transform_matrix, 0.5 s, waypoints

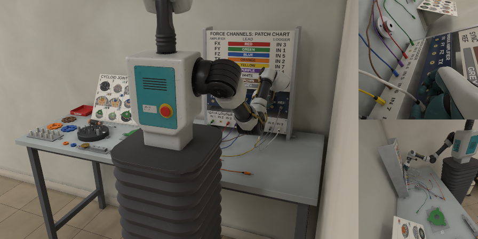R 639 -190 173, 53 -5 -85, 10 99 1, 10, tips 17 30 106, 18 64 107, 7 44 70, -10 41 63, -21 39 56. Base. Camera -932 -480 736, 84 40 -36, 42 -91 -5
matrix: -0.842 0.104 0.529 0.639 0.091 0.995 -0.051 -0.190 -0.532 0.006 -0.847 0.173; gripper: 0.010; thumb: 0.017 0.030 0.106; index: 0.018 0.064 0.107; middle: 0.007 0.044 0.070; ring: -0.010 0.041 0.063; little: -0.021 0.039 0.056
base: 0.000 0.000 0.000

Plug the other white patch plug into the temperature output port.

matrix: -0.846 0.099 0.523 0.623 0.083 0.995 -0.053 -0.192 -0.526 -0.001 -0.850 0.193; gripper: 0.011; thumb: 0.017 0.029 0.106; index: 0.018 0.064 0.108; middle: 0.007 0.044 0.074; ring: -0.010 0.040 0.066; little: -0.021 0.039 0.062
